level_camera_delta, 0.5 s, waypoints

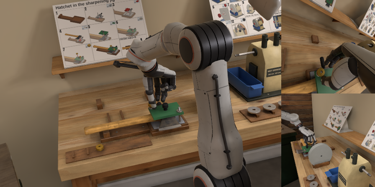R 1 638 1197, 1 100 -1, 43 1 90, 42, tips 21 35 177, 33 98 178, 9 98 178, -14 57 94, -30 55 85. Base. Camera 743, -5 45 89, 99 10 0

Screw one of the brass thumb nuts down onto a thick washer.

R474500532500500499498t503502501m500500500r500500500l501500500 B500500500
